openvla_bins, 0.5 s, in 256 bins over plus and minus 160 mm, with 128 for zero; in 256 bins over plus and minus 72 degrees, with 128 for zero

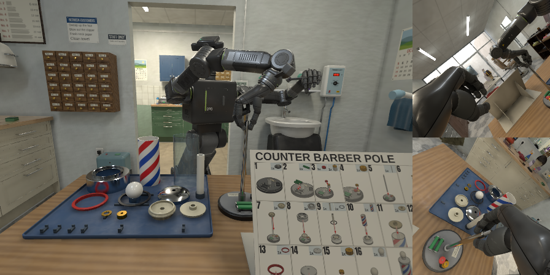R 133 -38 658, -2 98 22, -100 -2 1, 8, tips 14 35 125, 24 57 125, 6 57 125, -10 43 56, -22 42 51. L 464 -225 923, -24 84 -49, 33 55 77, 16, tips 15 -31 124, 21 -62 125, 4 -62 126, -12 -62 122, -28 -65 109. Base. Camera 397, 2 -98 -22

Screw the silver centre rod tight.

128 128 127 130 49 110 56 128 123 128 128 133 128 128 134 128 128 127 131 128 127 131 128 128 128 128 128 128 42 128 128 128 128 128 128 128 128 128 128 128 128 128 128 128 128 128 128
